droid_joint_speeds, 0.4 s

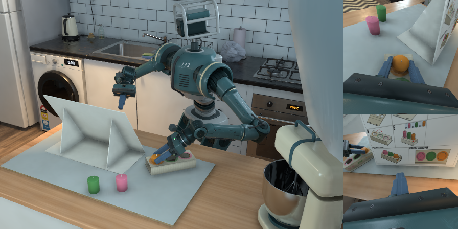R joints 53 36 -53 127 -131 67 27, 453 -7 148, 53 63 -57, 77 -64 -1, 0. L joints -19 59 21 118 -107 49 -12, 464 376 65, 75 -32 -58, -40 -92 -1, 43. Torso joints 405. Base. Camera 1100 1521 869, -48 -77 -42, -85 52 1

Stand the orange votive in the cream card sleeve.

[0.00, 0.00, 0.00, 0.00, 0.00, 0.00, 0.00, 1.00, 0.00, 0.00, 0.00, 0.00, 0.00, 0.00, 0.00, 0.51, 0.000, 0.000, 0.000, 0.000]
